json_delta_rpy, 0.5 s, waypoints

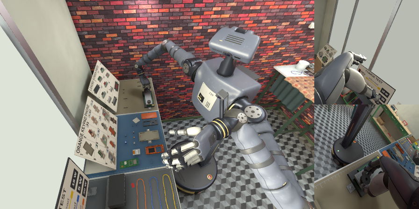R 257 -580 908, 0 0 -100, -23 97 0, 23, tips 12 26 124, 24 63 125, 6 65 125, -10 40 62, -21 40 56. L 483 244 1409, 80 -46 -38, -58 -73 -35, 96, tips 15 12 123, 21 -106 124, 4 -106 125, -13 -107 122, -28 -104 102. Base. Camera 613 428 1805, -29 -63 -72, -91 40 1

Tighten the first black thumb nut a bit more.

{"right": {"position": {"x": 0.0, "y": 0.3, "z": 1.0}, "rotation": {"roll": 0.0, "pitch": 0.0, "yaw": -28.3}, "grip": 0.07, "thumb": {"thumb_x": 8.0, "thumb_y": 28.5, "thumb_z": -9.1}, "index": {"index_x": -2.9, "index_y": -12.2, "index_z": -4.0}, "middle": {"middle_x": -0.2, "middle_y": -14.5, "middle_z": -5.8}, "ring": {"ring_x": 0.1, "ring_y": 0.9, "ring_z": -4.5}, "little": {"little_x": -0.3, "little_y": 1.1, "little_z": -4.0}}, "left": {"position": {"x": 0.7, "y": 0.6, "z": -0.3}}}
